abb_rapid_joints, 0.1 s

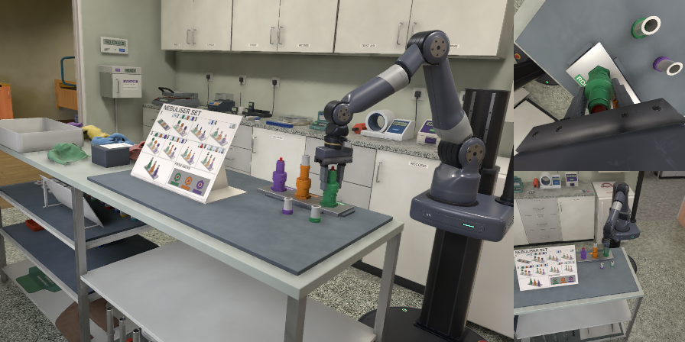R joints 34 36 86 0 59 -104, 440 -258 90, -1 1 -100, 93 -36 -1, 47. Torso joints 499. Base. Camera 1486 324 421, -74 -63 -25, -66 75 6
MoveAbsJ [34.3,36.1,85.6,0.1,58.7,-103.5], vmax, fine, tool0;
g_MoveTo 47.2;
Set_torso [499.4];
Set_base [0.0,0.0,0.0];

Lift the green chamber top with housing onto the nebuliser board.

MoveAbsJ [34.3,35.8,85.4,0.1,59.2,-103.4], vmax, fine, tool0;
g_MoveTo 45.2;
Set_base [0.0,-0.2,0.0];
